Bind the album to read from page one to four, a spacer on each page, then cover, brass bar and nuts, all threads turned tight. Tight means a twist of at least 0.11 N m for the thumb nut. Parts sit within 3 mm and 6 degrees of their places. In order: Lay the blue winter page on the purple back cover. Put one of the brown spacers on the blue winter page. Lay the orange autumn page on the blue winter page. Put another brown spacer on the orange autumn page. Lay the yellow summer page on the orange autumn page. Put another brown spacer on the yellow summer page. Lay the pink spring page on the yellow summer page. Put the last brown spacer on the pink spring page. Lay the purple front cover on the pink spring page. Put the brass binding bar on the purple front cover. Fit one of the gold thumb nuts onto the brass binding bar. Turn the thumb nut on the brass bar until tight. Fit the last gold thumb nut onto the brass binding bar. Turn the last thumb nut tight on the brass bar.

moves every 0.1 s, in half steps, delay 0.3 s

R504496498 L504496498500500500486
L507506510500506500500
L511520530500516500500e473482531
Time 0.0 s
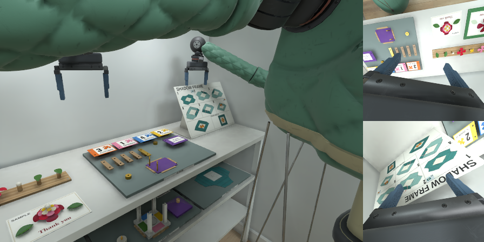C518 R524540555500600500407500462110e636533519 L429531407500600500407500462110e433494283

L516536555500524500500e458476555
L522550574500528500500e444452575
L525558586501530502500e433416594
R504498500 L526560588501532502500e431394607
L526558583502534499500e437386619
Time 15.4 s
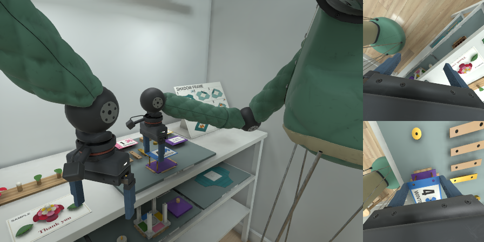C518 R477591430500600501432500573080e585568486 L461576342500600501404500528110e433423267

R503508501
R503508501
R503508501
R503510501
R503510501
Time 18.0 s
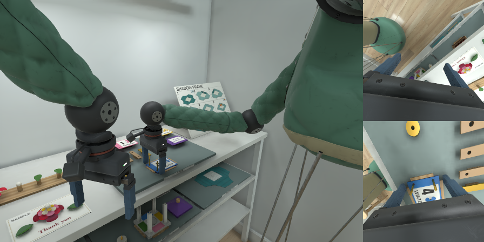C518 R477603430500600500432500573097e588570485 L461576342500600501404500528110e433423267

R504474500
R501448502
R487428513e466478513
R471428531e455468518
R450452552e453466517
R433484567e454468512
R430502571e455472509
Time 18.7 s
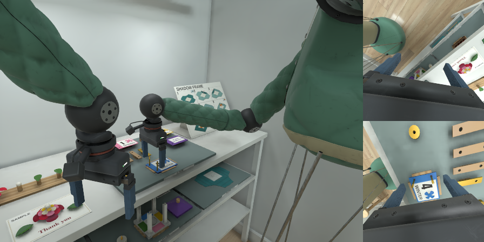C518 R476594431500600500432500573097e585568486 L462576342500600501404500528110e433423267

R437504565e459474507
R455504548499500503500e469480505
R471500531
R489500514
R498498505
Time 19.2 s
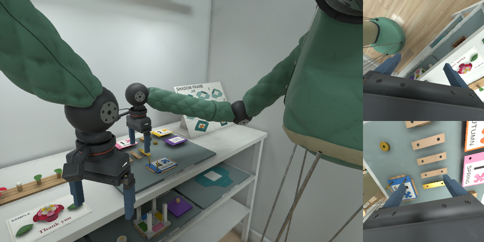C518 R458590448501600500432500573097e574559490 L461576342500600500404500528110e433423267

hold
hold
R503514501
R503528501
R504536500
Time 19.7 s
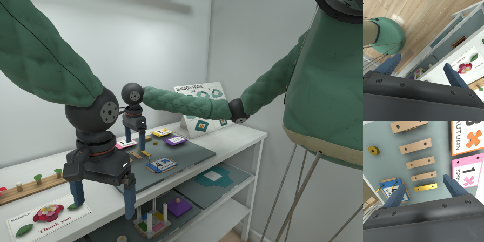C518 R455590451500600500432500573097e573559490 L462576342500600501404500528110e433423267

R504534498
R502528499
R503520501
R503510501
hold
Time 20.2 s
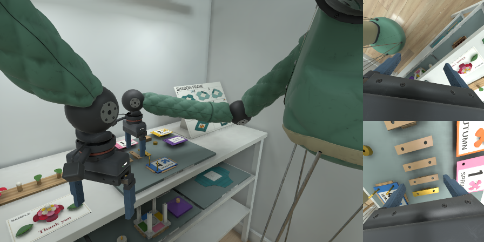C518 R455597451500600500432500573097e575561489 L461576342500600501404500528110e433423267

hold
R503496501500500500477
hold
hold
hold
R504494498
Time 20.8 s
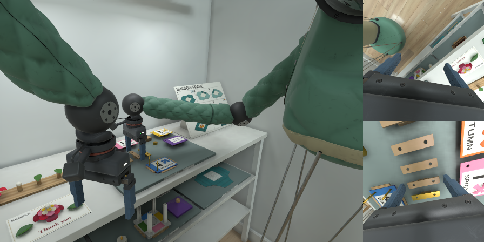C518 R455600451500600500432500573089e575562488 L461576342500600501404500528110e433423267

R504476498500500500493e487488505
R507458496500500500504
R523444479
R545446460
R562466442e517514494
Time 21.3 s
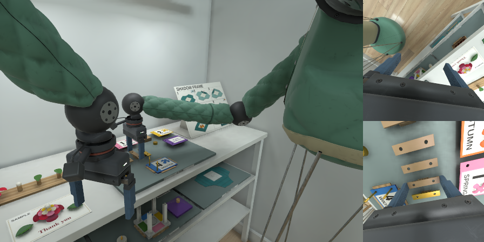C518 R455599451500600500432500573080e575561489 L461576342500600501404500528110e433423267

R571490433e526522489
R568504434e525526483
R558506442e521524483
R544506458
R528502475
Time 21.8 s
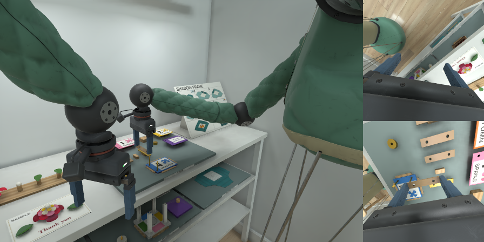C518 R467589440500600500432500573080e580563489 L462576342500600501404500528110e433423267

R516500487
hold
hold
hold
R503498501
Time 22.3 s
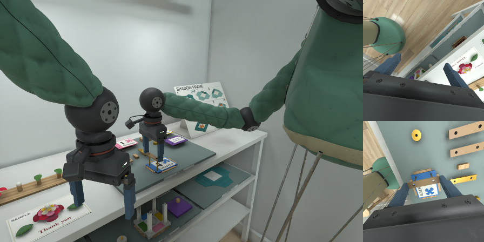C518 R476591430500600500432500573080e585568486 L461576342500600501404500528110e433423267

R503500501
R503504501
R503508501
R503510501
R503510501
R504508500
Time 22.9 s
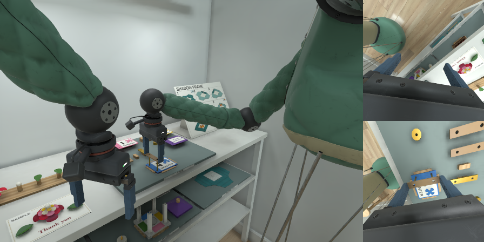C518 R476592430500600500432500573080e585568486 L462576342500600501404500528110e433423267

R504508500
R503508501
R503510501
R502510499
R502510499
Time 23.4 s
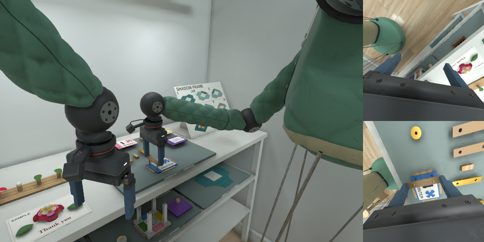C518 R477595430500600500432500573080e586569485 L461576342500600501404500528110e433423267

R503508501
R503508501
R503510501
R504510500
R504508500
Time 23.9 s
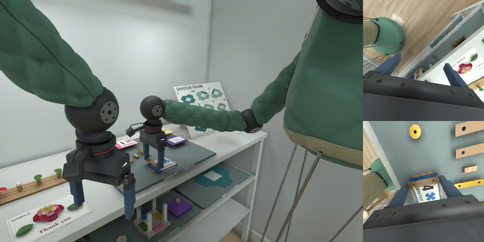C518 R477598430500600500432500573080e587570485 L461576342500600501404500528110e433423267

R502508499e494496501
R502508499
R503506501
hold
hold
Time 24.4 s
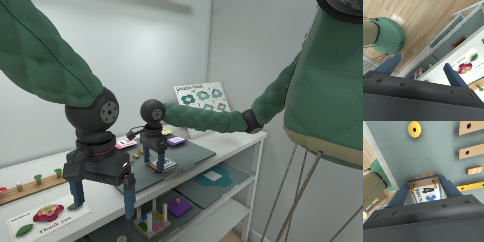C518 R477601430500600500432500573080e588570485 L462576342500600501404500528110e433423267

hold
R502498499500500500517
hold
hold
hold
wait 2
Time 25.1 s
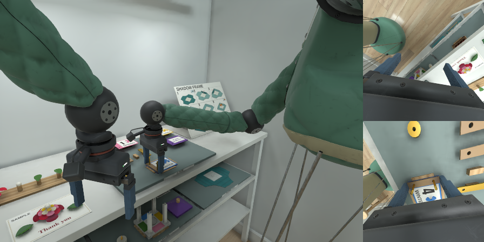C518 R477602430500600500432500573080e588570485 L462576342500600501404500528110e432423267

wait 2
R503472501
R499446503
R478430509
R453430517e435470504
R421452526e420464500
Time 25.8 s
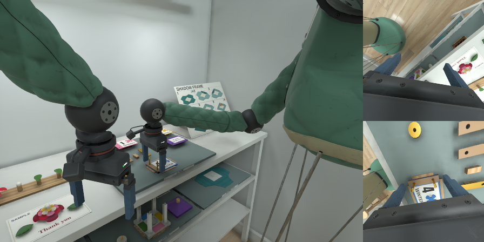C518 R476597430500600500432500573097e587569485 L462576342500600501404500528110e432423267

R400482533e415464491
R393498536e416464484
R393500536501500502500e417462481
R395502535e415460478
R395502537e415458473
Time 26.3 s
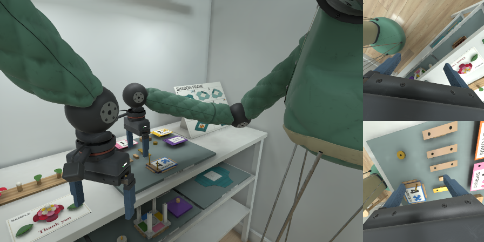C518 R458588436501600500432501573097e573563485 L461576342500600500404500528110e433423267

R394500538e411454471
R397500536e411450466
R400502533e412448464
R412500529
R436500523
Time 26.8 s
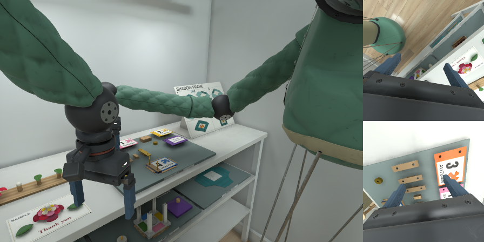C518 R429589445501600500432500573097e552552480 L461576342500600501404500528110e433423267

R459498516
R482498509
hold
hold
hold
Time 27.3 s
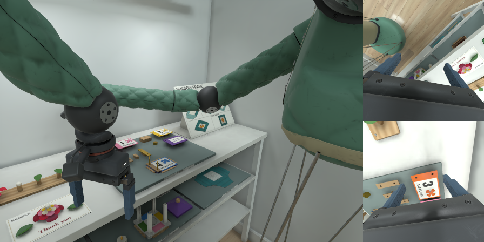C518 R410590451500600500432500573097e536542473 L461576342500600501404500528110e433423267

R503512501
R503526501
R503532501
R503530501
R504526500
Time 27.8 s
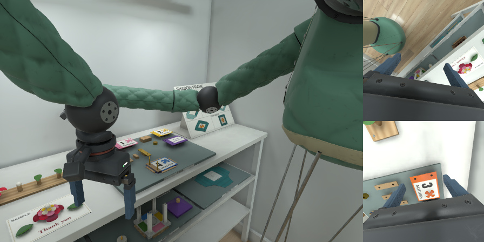C518 R410592451500600500432500573097e536542472 L462576342500600501404500528110e433423267

R504518500
R503506501
hold
hold
R502496499500500500477
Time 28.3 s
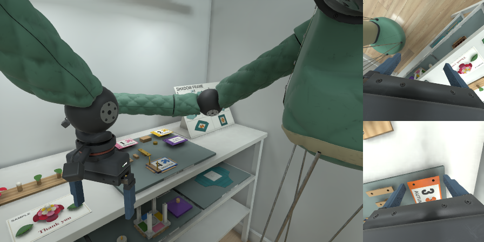C518 R410600452500600500432500573097e536545470 L461576342500600501404500528110e433423267

hold
hold
hold
hold
hold
R504492500500500500493
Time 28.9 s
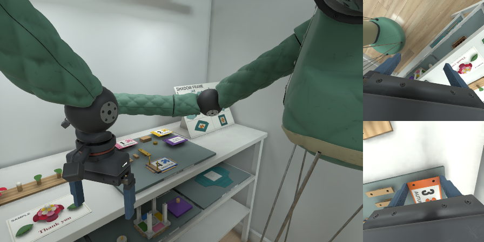C518 R410600451500600500432500573080e536545470 L461576342500600501404500528110e433423267

R506474499500500500504e487482502
R516456496
R546448488
R580458476
R600472467 L504496500
R605488465e563540522
R606498467e564538521
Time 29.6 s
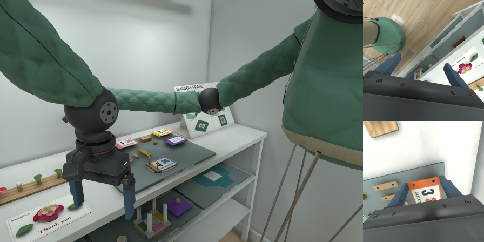C518 R416592450500600501432499573080e543547476 L461576342500600501404500528110e433423267

R605502467e564538517
R607506464e566538511
R605506465e566536511
R606504467e565534510
R606504467e566532507
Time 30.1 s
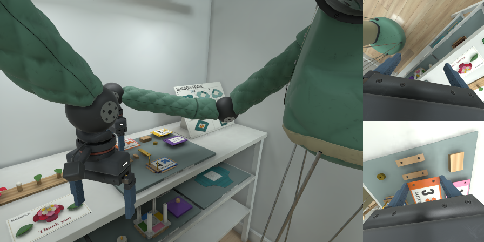C518 R440589442499600501432499573080e559556482 L462576342500600501404500528110e433423267

R600502467e561528505
R588504471e554522504
R565502478
R545500486
R523500493
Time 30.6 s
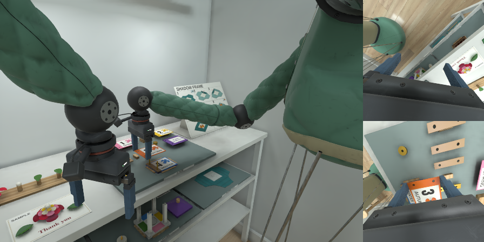C518 R467591433499600500432499573080e578565486 L462576342500600501404500528110e433423267

hold
hold
hold
hold
R502500499
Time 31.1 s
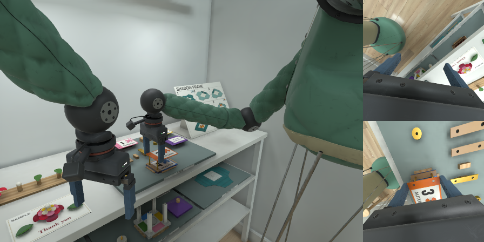C518 R477592430500600500432500573080e586568486 L461576342500600501404500528110e433423267

R502502499
R502506499
R500508500
R502510499
R503508501
R503508501
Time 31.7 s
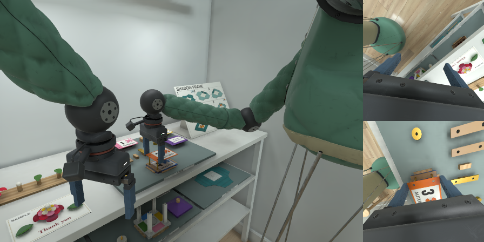C518 R477592430500600500432500573080e586568486 L461576342500600501404500528110e433423267

R503508501
R504510500
R504510500
R503510501
R502508499
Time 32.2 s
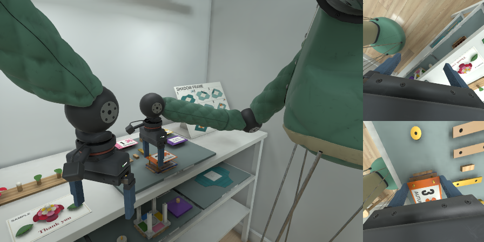C518 R476596430500600500432500573080e587569485 L461576342500600501404500528110e433423267

R502508499
R503508501
R503510501e495496503
R503510501
R503506501
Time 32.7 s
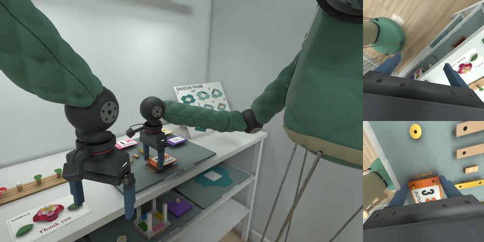C518 R476599429500600500432500573080e587570484 L461576342500600501404500528110e433423267

hold
hold
hold
R502498499500500500517
hold
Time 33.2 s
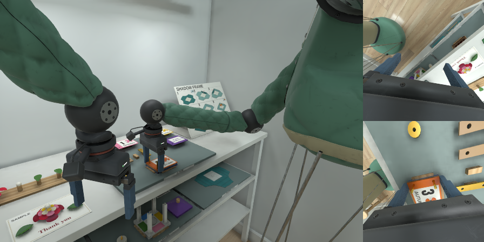C518 R477601430500600500432500573080e588570485 L461576342500600501404500528110e432423267

hold
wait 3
R503472501
R499448503
R479434513
R454438523e444470508
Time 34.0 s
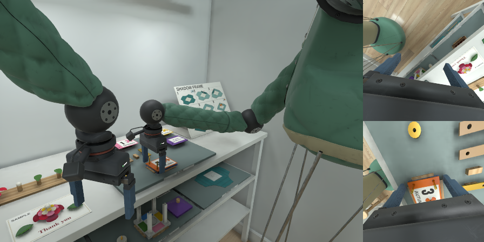C518 R476601429500600500432500573097e588570485 L461576342500600501404500528110e433423267

R425460538e431464506
R411490545e429468498
R411504545e434472493
R421504540e440472492
R444502531499498503500
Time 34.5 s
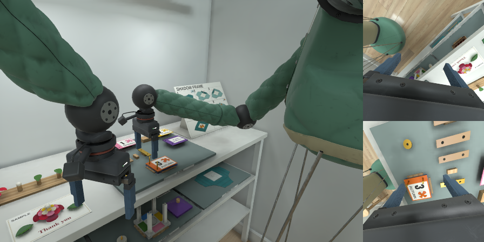C518 R467588434500600500432500573097e578564486 L462576342500600501404500528110e432423268

R463500521
R483498511501500502500
hold
hold
hold
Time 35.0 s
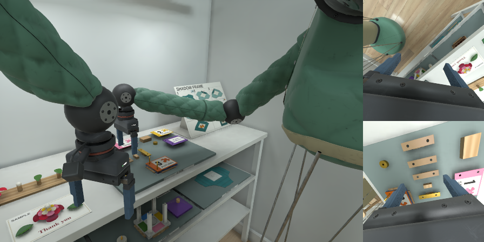C518 R448590443500600500431501573097e566558485 L461576342500600501404500528110e433423267

R503498501
hold
R503498501
R503498501
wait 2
R503512501
R503528501
R504536500
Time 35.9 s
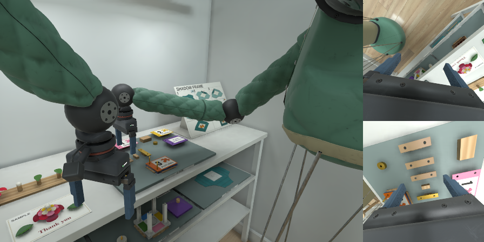C518 R447590444500600500431500573097e565558485 L461576342500600501404500528110e433423267

R503534501
R503528501
R503520501
R502510499
hold
